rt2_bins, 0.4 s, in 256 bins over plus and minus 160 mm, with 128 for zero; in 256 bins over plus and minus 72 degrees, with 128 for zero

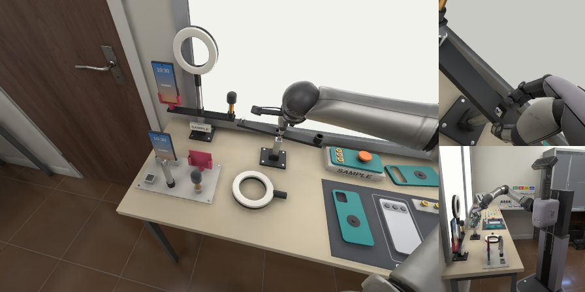R 517 -271 951, -1 1 -100, 85 -52 -1, 25, tips 12 20 104, 20 57 105, 5 57 105, -9 36 47. Base. Head -10 48. Camera 128 -16 1361, 66 -12 -74, -17 -98 0

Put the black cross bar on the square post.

0 133 121 120 128 128 135 225 128 128 128 128 128 128 128 128 128 128 128 128 128 128 128 128 128
